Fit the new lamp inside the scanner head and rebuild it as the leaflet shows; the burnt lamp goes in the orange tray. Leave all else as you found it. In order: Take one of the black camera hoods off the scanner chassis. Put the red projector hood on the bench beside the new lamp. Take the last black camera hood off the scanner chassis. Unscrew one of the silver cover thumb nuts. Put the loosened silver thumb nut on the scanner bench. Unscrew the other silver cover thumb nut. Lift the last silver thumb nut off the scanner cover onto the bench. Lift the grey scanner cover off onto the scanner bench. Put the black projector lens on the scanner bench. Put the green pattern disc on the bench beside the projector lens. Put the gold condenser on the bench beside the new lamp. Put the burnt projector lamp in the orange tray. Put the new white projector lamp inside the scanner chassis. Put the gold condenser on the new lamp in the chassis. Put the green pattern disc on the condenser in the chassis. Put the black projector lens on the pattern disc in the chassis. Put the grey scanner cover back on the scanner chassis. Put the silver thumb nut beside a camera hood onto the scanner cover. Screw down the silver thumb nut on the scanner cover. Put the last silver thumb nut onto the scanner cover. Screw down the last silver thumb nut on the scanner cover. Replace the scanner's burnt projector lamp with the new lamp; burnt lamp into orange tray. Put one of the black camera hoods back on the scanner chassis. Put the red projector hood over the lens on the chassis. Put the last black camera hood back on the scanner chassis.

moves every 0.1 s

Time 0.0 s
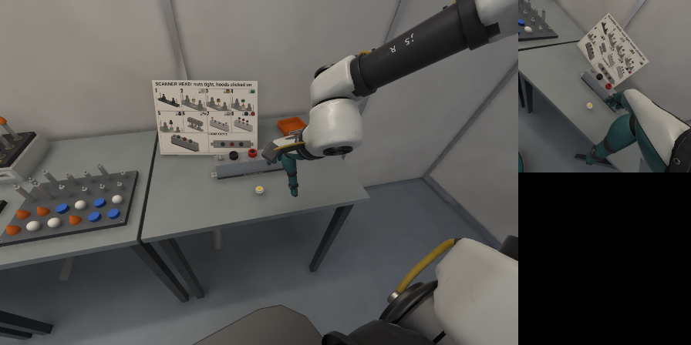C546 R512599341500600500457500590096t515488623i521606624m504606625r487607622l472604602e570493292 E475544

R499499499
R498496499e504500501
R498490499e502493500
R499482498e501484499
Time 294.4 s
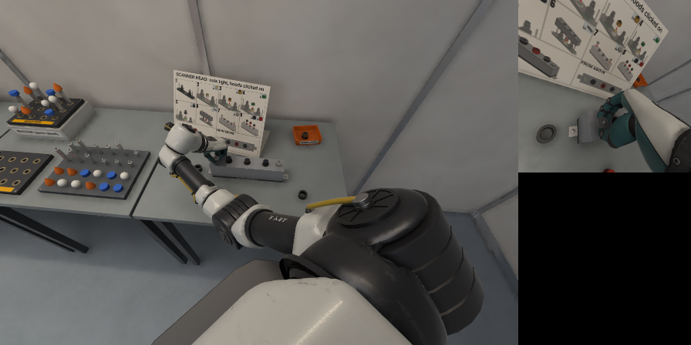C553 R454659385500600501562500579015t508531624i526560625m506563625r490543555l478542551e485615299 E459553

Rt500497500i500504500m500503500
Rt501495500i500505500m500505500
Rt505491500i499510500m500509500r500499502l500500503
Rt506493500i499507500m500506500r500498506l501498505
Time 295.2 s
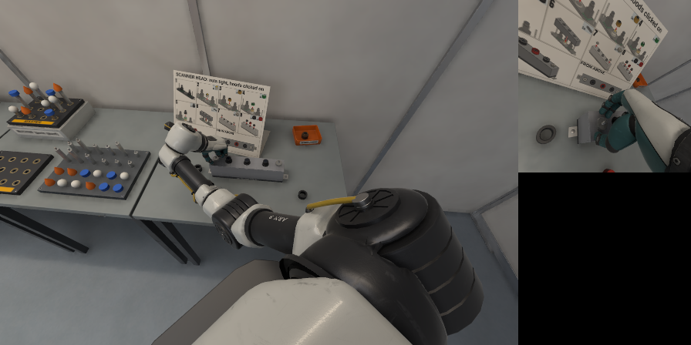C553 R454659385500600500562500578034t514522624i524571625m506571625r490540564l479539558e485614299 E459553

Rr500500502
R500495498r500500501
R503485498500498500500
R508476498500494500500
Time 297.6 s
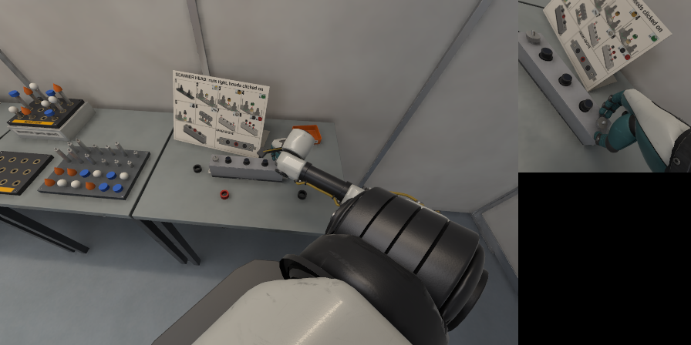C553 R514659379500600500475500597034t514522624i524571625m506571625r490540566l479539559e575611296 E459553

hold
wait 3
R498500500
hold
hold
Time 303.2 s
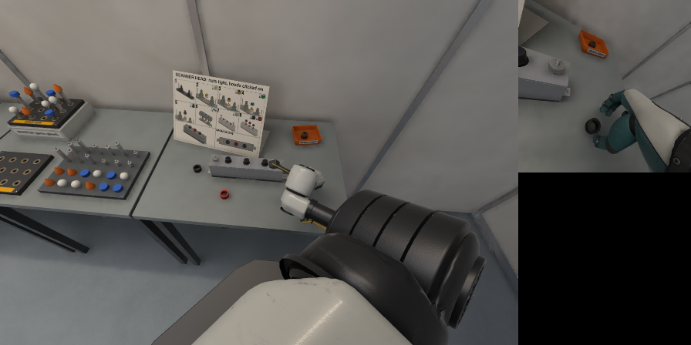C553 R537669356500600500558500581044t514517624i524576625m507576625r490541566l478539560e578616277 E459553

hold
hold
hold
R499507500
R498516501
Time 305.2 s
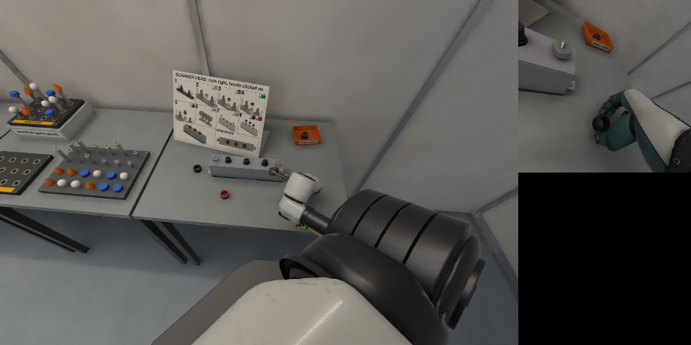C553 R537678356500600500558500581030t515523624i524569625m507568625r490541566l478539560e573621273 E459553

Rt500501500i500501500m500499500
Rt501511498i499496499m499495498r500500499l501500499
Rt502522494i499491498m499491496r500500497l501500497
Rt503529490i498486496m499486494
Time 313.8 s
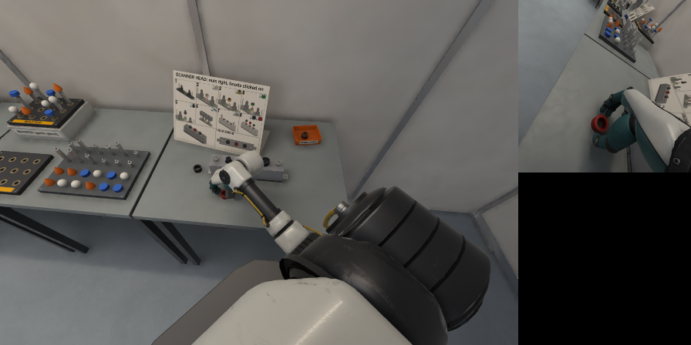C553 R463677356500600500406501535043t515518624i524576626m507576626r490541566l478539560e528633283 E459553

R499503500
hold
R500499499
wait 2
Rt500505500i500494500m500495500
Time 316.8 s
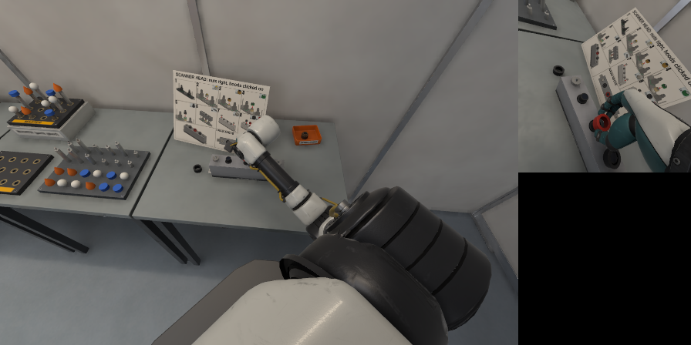C553 R484652382500600500451500587025t515526624i525566626m506566625r490542556l478542551e540627298 E459553

hold
R500498499
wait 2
R499501498
R500503498
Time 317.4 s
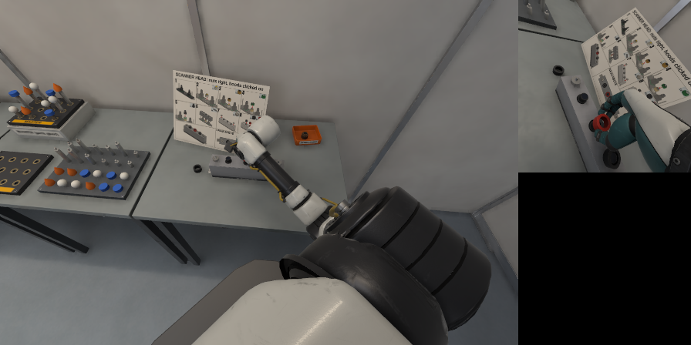C553 R484653382500600500451500587025t515526624i525566626m506566625r490542556l478542551e540627298 E459553

R500505499
R500506499
R499507499
R499507499
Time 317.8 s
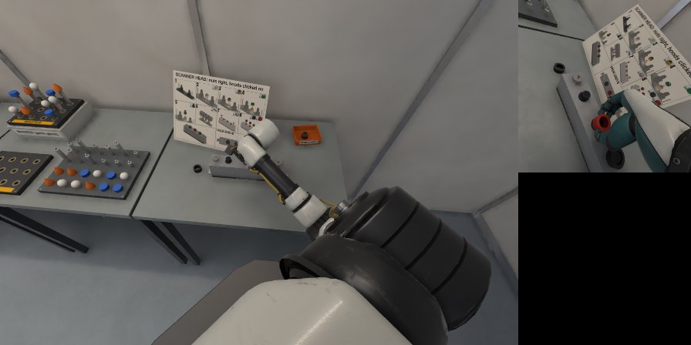C553 R484656382500600500451500587025t515526624i525566626m506566625r490542556l478542551e540627297 E459553

R499507499
R500507499
hold
hold
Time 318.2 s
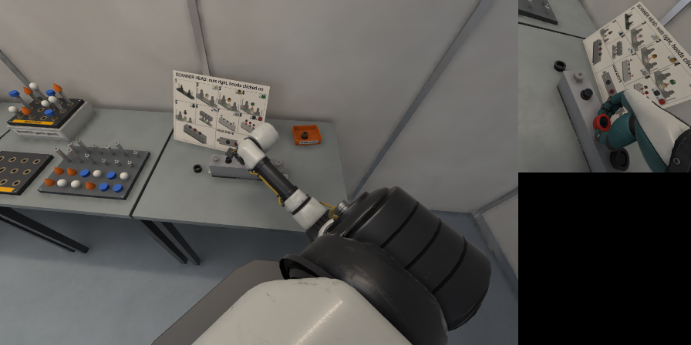C553 R484659382500600500451500587025t515526624i525566626m506566625r490542556l478542551e540628296 E459553

hold
R500497499
R500494499
R499494499
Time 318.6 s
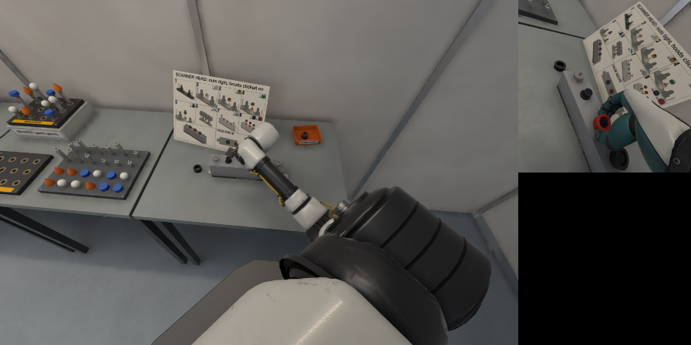C553 R484658382500600500451500587025t515526624i525566626m506566625r490542556l478542551e540628296 E459553

hold
hold
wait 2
R499498499t502514497i498492498m500493498
R499500499t500501500i500500501m500499500
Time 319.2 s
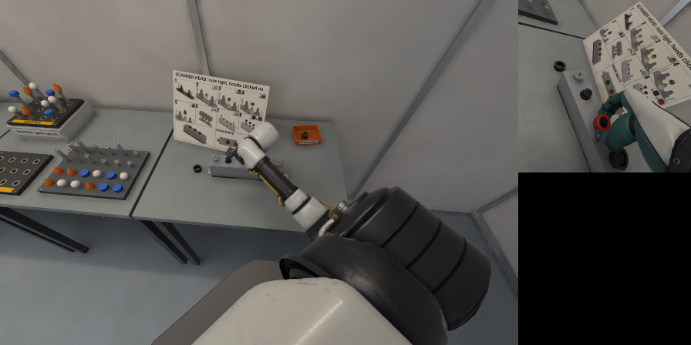C553 R484658382500600500451500587026t515526624i525566626m506567625r490542556l478542551e539628296 E459553

Rt500498500i500502500m500502500
R500498499t500497500i500504500m500504500
R497491499t500492500i500509499m500509500r500499502l500499501
R492484500i499508500m500509500r500498506l501497503
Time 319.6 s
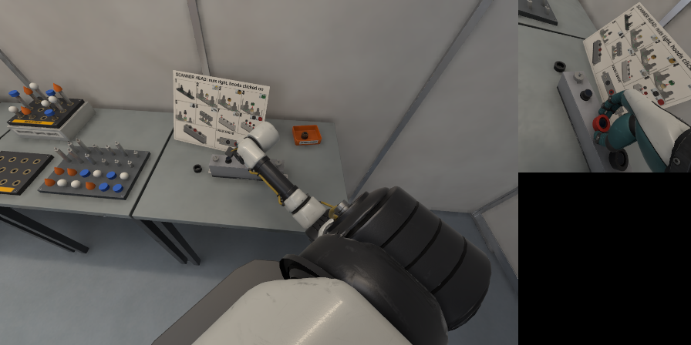C553 R483657382500600500451500587035t515521624i525572626m506572626r490542556l478542551e539628297 E459553

R478484501500501500500t500496500m500505500r500499505l500499504
R464487503500502500500i499501500l500499503
R453492504500502500500m500499500r500500502l500501504
R449497505500502500500t500501500
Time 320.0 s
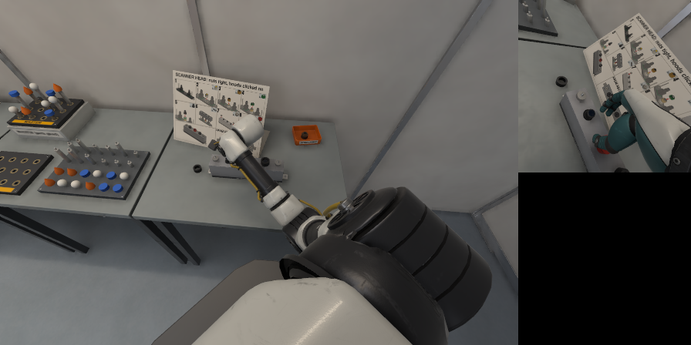C553 R470652383500600500453500588044t515517624i524576626m506577626r490541562l478540556e522628298 E459553

R448502506500502500500r500500502
R449506506500502500500r500500502l500500501
R450509505501502500500
R452513504501503500500r500500502l500499501
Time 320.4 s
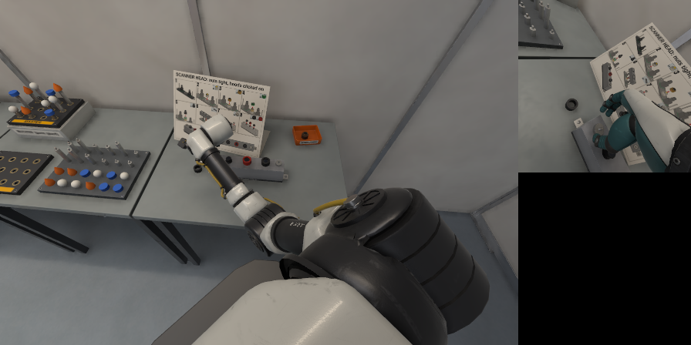C553 R449655386500600500455500589043t515518624i524576626m506576626r491540564l478540558e501623298 E459553

R455519504r500500502l501499502
R460524504501502500500
R473527503501502500500
R485526501
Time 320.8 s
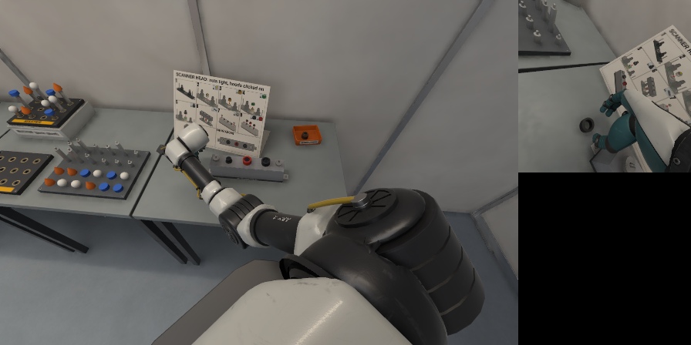C553 R433665388501600500458501591043t515518624i524576626m506576626r491540566l479539560e488616300 E459553

R495517500
R499507499
hold
R501499498
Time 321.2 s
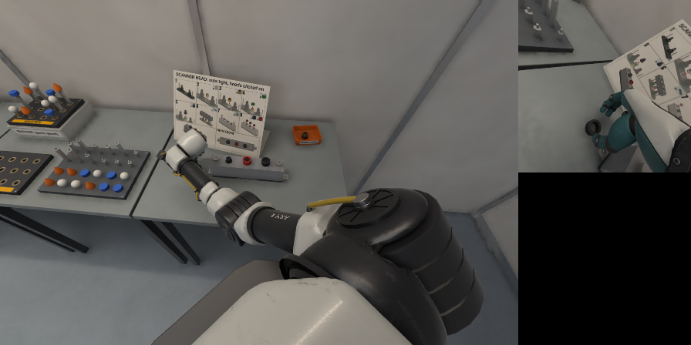C553 R431670388500600500458500591043t515518624i524576626m506576626r491540566l479539560e487615301 E459553

hold
hold
hold
R501507498
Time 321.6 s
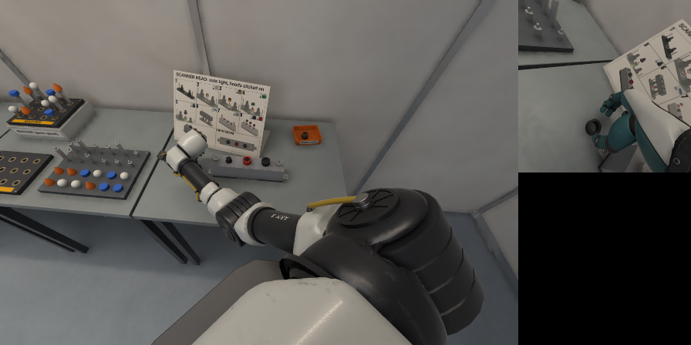C553 R431670388500600500458500591043t515518624i524576626m506576626r491540566l479539560e487615301 E459553

R501515497
R501518497
R501515498
R500509499
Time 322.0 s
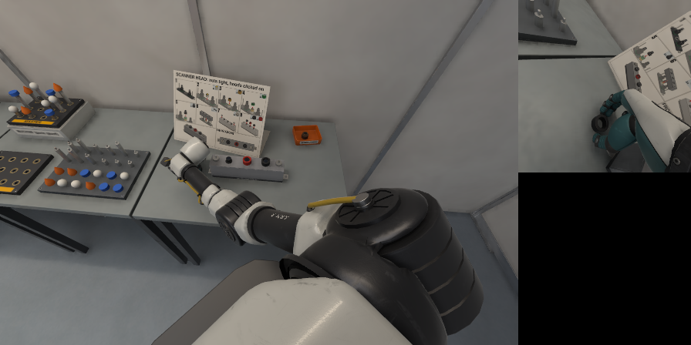C553 R432678388501600500458500591043t515518624i524576626m506576626r491540566l479539560e487615301 E459553

R500503499
hold
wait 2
Rt500505500i500494500m500495500
hold
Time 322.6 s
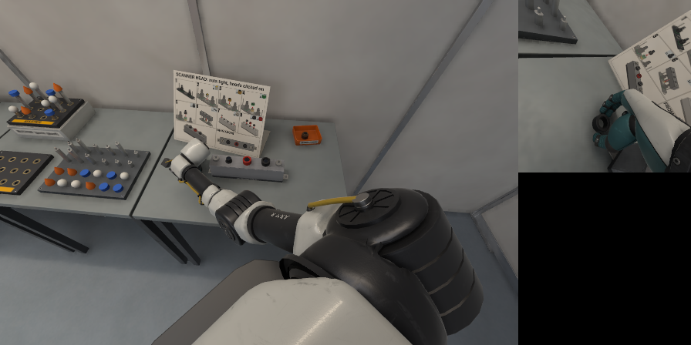C553 R431678388500600500458500591038t515520624i524573626m506573626r491540566l479539560e487614302 E459553

Rt500505500i500494500m500494500
Rt500504500i500494500m500494500
Rt500504500i500494500m500494500
Rt500499500i500496500m500494500
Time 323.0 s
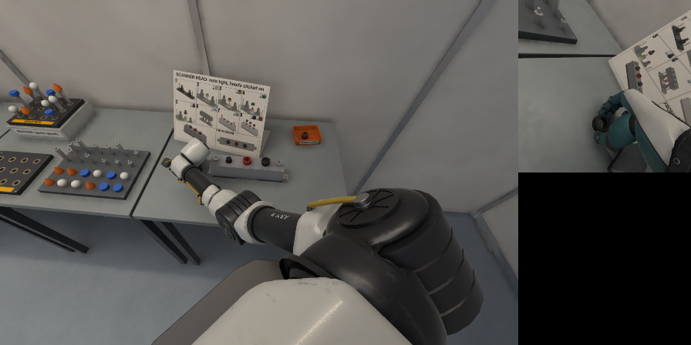C553 R431678388500600500458500591029t515523625i524567626m506567626r491540566l479539560e487614302 E459553

Rt500506499i500496499m500497499
Rt501518496i499492498m500494497r499500498l500500498
Rt502528491i498489496m500491495r500500497
Rt502522494i498491497m500492497r500500497l501500497
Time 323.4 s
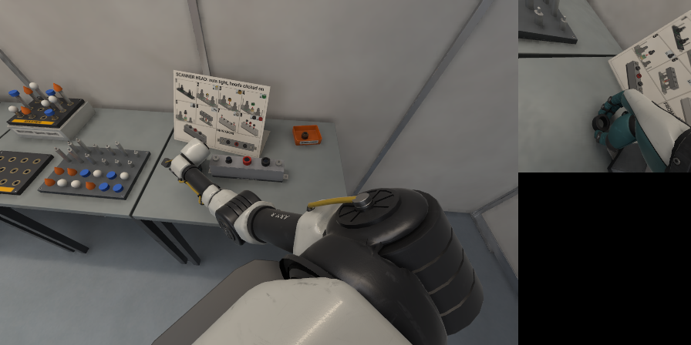C553 R432678388500600500458500591026t515526624i524567626m506566625r490540564l479539558e487614302 E459553

R500490498t503521494i498488497m500490497r500500497
R501476498r500500497l501500498
R506462498m500490496r500500497l500500498
R513453497
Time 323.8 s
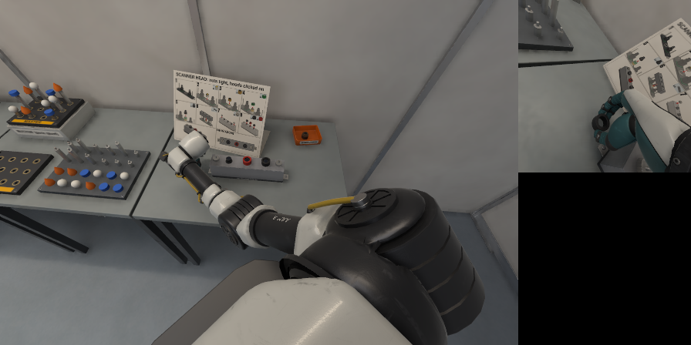C553 R433667388500600501458500591026t516525624i524567626m506565625r490540560l479540555e488616300 E459553

R522452496t502523493i498486496m500489496r500500497l500500498
R531456495t502526491i498485495m500488495l500501498
R540465494t502529490i498483494m500487494r500501498l500501498
R545473494r499501498l500501498
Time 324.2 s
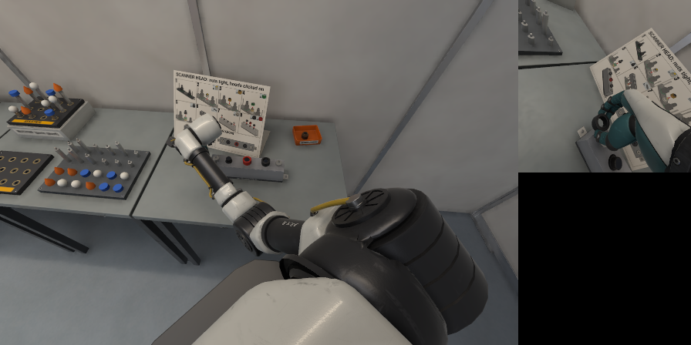C553 R447651386500600501458499591025t515525624i525566626m507565625r491541558l479541553e496622298 E459553

R548483494i497484495m499487495
R549491493t504529490r500501499l500501499
R540501494
R524508496
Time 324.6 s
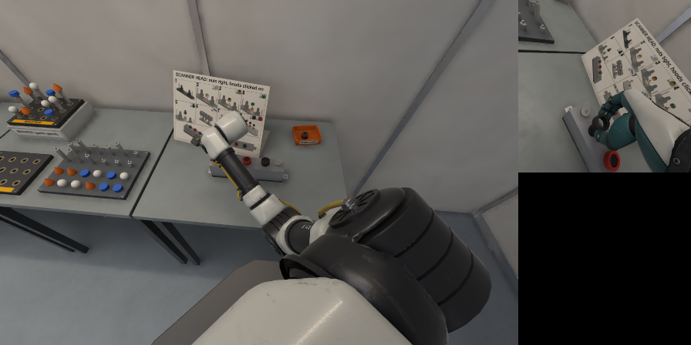C553 R465650384500600501458499591025t515525624i524566626m506565625r490541556l478542551e513627297 E459553

R510509498t503526492i498485496m500490496r499502499
R502505498t502521494i498488496m500492497l500500499
R500502499
hold
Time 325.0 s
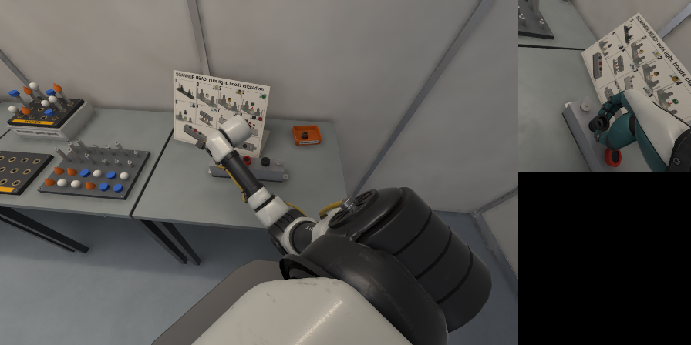C553 R466652384500600500458500591026t515525624i524567626m505565625r490543556l478542551e516628297 E459553

hold
hold
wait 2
R500499500
R501499500
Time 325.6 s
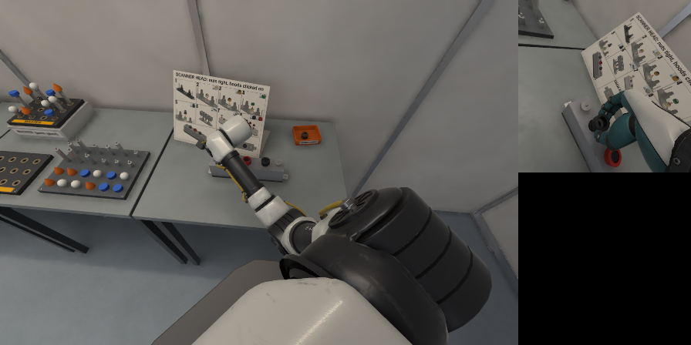C553 R466653384500600500458500591026t515525624i524567626m505565625r490543556l478542551e516628297 E459553

R501500500
R501502499
R500505499
R500506499
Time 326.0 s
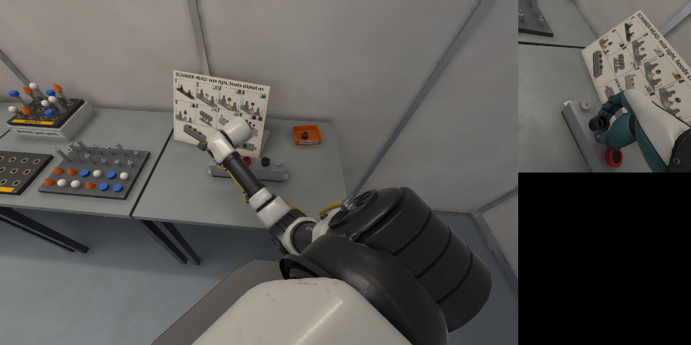C553 R467654384500600500458500591026t515525624i524567625m505565625r490543556l478542551e517628297 E459553

R499506499
R500507498
R500507498
R500506499
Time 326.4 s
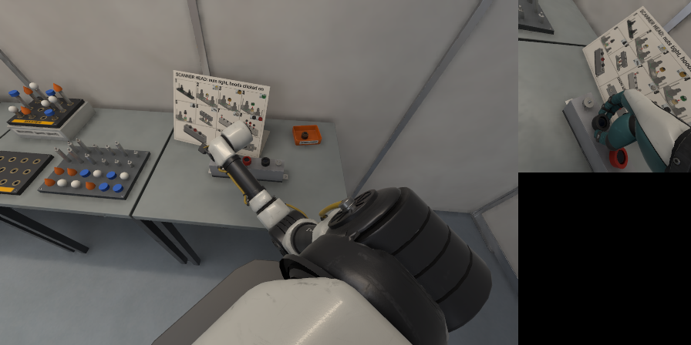C553 R467658384500600500458500591026t515525624i524567625m505565625r490543556l478542551e517628296 E459553

R500503499
hold
Rt502524492i498486496m500490496
R500500498t502526492i498485496m500489496
Rt503529490i498483495m500488495
R500498498
R500495498
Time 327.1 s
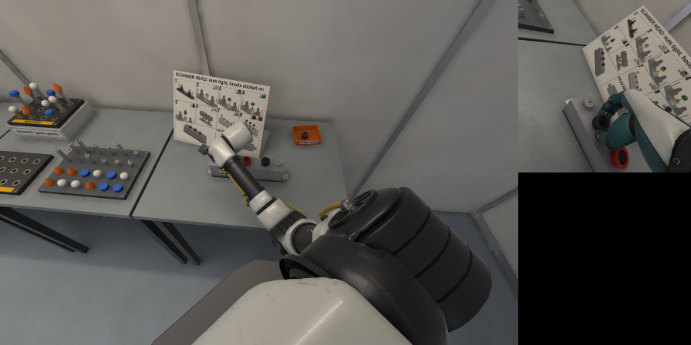C553 R467658384500600500458500591025t515526624i524567626m505565625r490543556l478542551e517628296 E459553

hold
hold
hold
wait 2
R499498499t501515496i499491498m500494498
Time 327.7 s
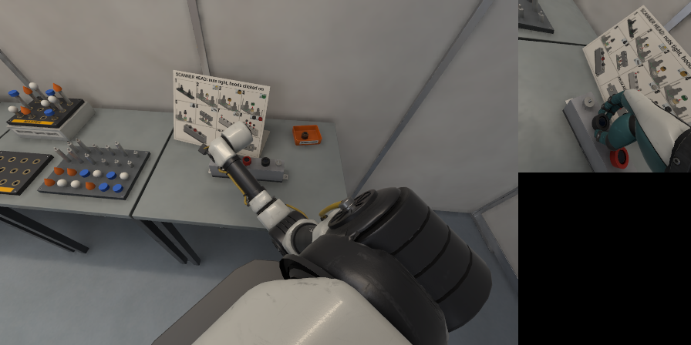C553 R467658384500600500458500591025t515526624i524567626m505565625r490543556l478542551e517628295 E459553

R499499499t500499500i500499500m500499500
R500498498t500498500i500502500m500502500
R500495498t500497500i500504500m500504500
R499483494t500491499i499510499m500510499r500499502l500499501
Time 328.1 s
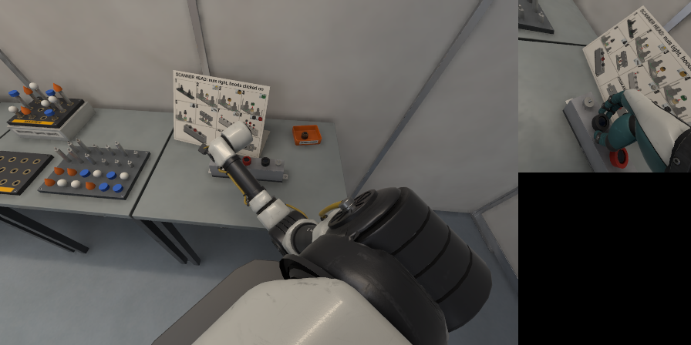C553 R467657384500600500458500591033t515523624i524571626m505569626r490543556l478542551e517628295 E459553

R498469488t500482500i499520499m500522499r501496504l501498505
R497459477t500485500i499515499m501517499r500499505l501499504
R497457468t500492500i500508500m501509500r500499503l501498504
R496457461i500501500r500501504l500499504
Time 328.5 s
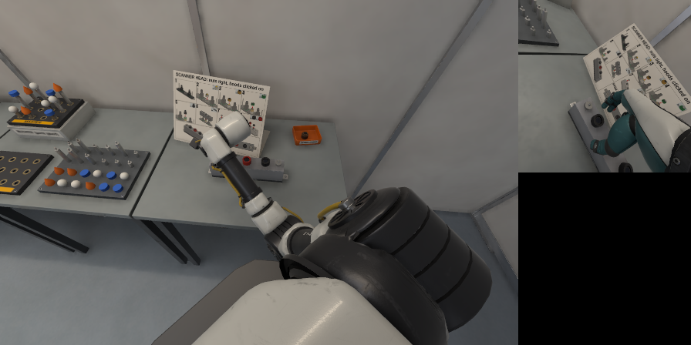C553 R466641374500600501458499591066t515507624i524588625m506588625r490541561l479539556e514629293 E459553

R496460458r500501504l500500504
R496469461499500500500i500499500m500499500r500501503
R497477468r500500502
R498488481l501500501
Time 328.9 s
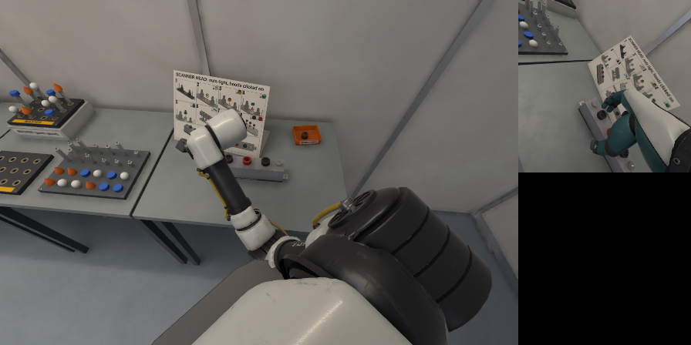C553 R465629360500600501459499591065t515507624i524587625m506587625r490541565l478539559e505630284 E459553

R499495492r500499501
Rr500499501
hold
hold
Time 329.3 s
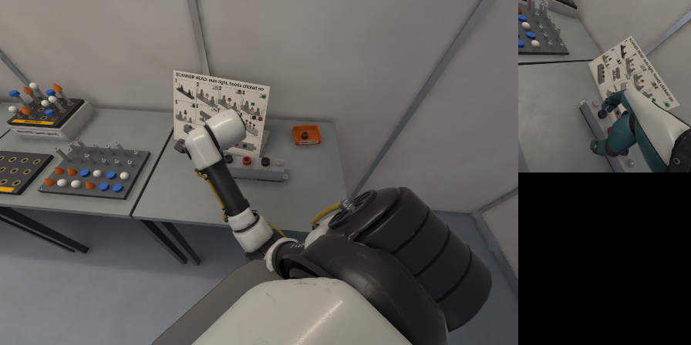C553 R465629359500600500458500591065t515507624i524587625m506587625r490540566l479539560e503630283 E459553

hold
hold
R498499499
hold
hold
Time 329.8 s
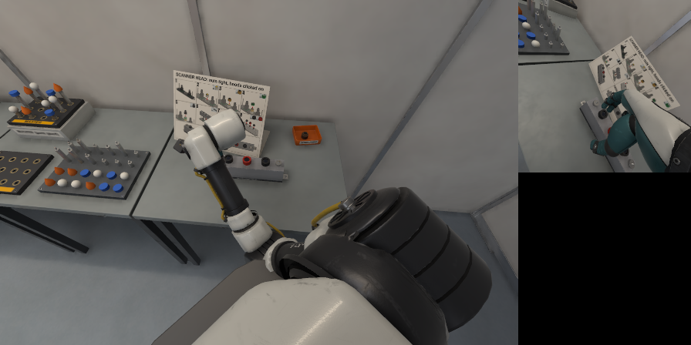C553 R464629359500600500458500591065t515507624i524587625m506587625r490540566l479539560e503630283 E459553

hold
hold
hold
hold
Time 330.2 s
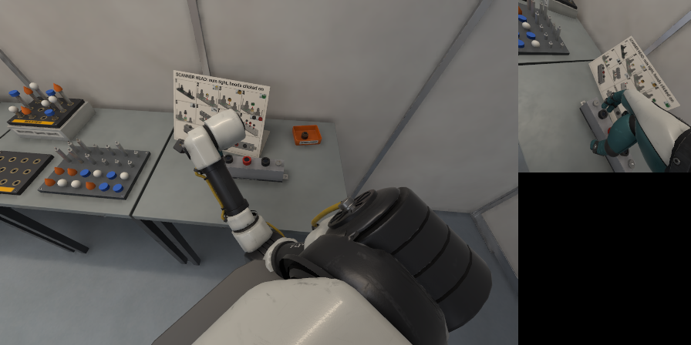C553 R464629359500600500458500591065t515507624i524587625m506587625r490540566l479539560e503630283 E459553

hold
hold
hold
hold
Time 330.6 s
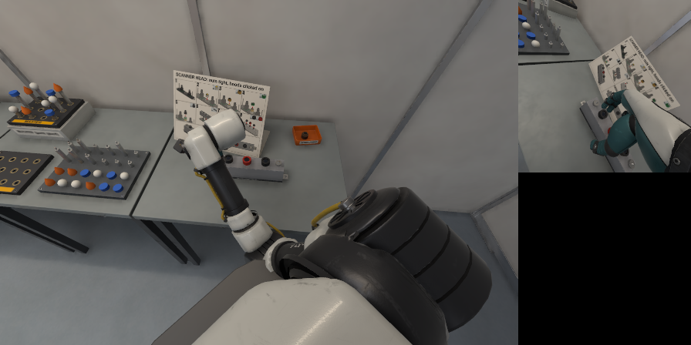C553 R464629359500600500458500591065t515507624i524587625m506587625r490540566l479539560e503630283 E459553

done
